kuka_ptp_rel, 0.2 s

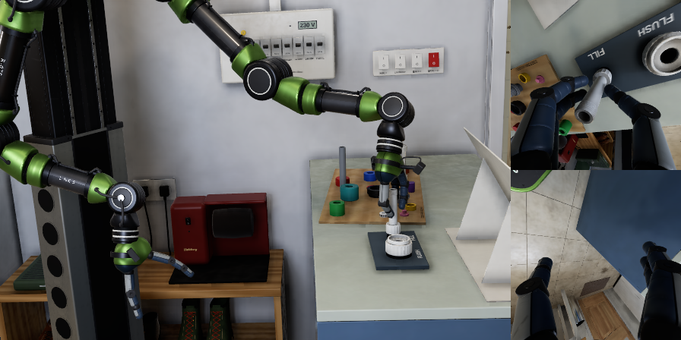R joints -25 -31 103 -17 -74 -21, 295 -145 834, 47 28 -83, 42 76 50, 126, tips 0 -75 146, 12 74 147, -12 74 147. L joints 5 40 44 25 -88 82, 687 266 973, 0 25 -97, -1 -97 -25, 23, tips 0 21 146, 12 -19 146, -12 -19 146. Torso joints 796. Base. Camera 1333 -1200 1500, -56 79 -26, 82 57 -5

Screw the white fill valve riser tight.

L: PTP_REL {A1 -0.04, A2 -0.99, A3 1.75, A4 -0.80, A5 4.76, A6 11.33}
L: GRIP(23.3)
